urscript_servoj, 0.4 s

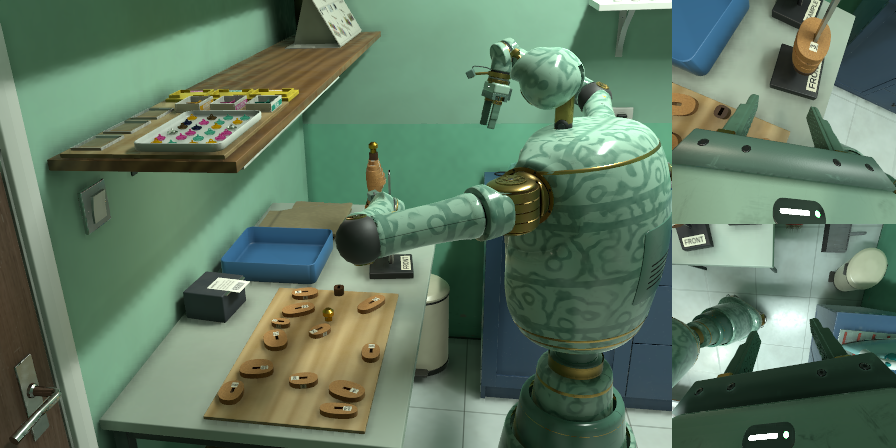R joints 117 70 -85 84 -121 130 -72, 481 -434 322, 11 23 -97, 70 -71 -9, 70. L joints 94 62 -101 130 -134 47 18, 461 144 130, 44 -51 -74, -76 -65 0, 68. Torso joints 317. Base. Camera -478 1397 843, 61 -70 -38, -77 -64 -5
servoj([2.0486, 1.2162, -1.4817, 1.4642, -2.1165, 2.2749, -1.2552]) # right
rq_move(94) # right
servoj([1.6399, 1.0818, -1.7684, 2.2633, -2.3310, 0.8276, 0.3056]) # left
rq_move(97) # left
set_torso([0.317])
set_base([0.000, 0.000, 0.0000])

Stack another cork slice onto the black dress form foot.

servoj([2.0489, 1.2160, -1.4821, 1.4644, -2.1174, 2.2749, -1.2552]) # right
servoj([1.6032, 1.3953, -1.7900, 2.3127, -2.2616, 0.8438, 0.1686]) # left
